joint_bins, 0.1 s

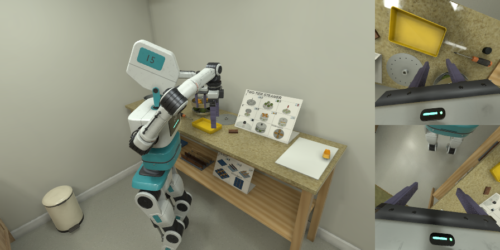R joints 139 13 -100 84 -43 97 -111, 371 -21 319, 0 0 -100, 0 100 0, 128. L joints 50 133 -59 108 115 -82 62, 179 597 137, 0 0 -100, -99 14 0, 56. Torso joints 372. Base. Camera 498 -1001 800, -24 86 -45, 97 23 -9

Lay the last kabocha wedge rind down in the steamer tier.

127 128 128 128 128 128 127 255 127 128 129 128 128 128 129 112 128 130 128 127
